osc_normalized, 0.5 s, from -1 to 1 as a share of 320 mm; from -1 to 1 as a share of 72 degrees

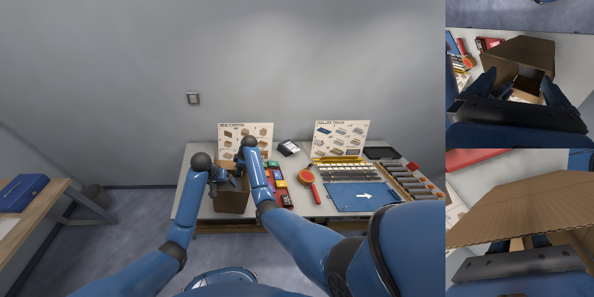R 606 -187 221, 4 17 -98, -97 23 0, 42. L 468 -79 315, 9 -38 -92, 32 89 -34, 94. Base. Camera 109 -13 932, 69 -12 -72, -17 -99 0

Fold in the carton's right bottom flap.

[0.000, 0.000, 0.000, 0.000, 0.000, 0.000, 0.11, 0.022, 0.002, 0.000, 0.122, -0.312, -0.730, -0.99, 0.000, 0.000, 0.000]
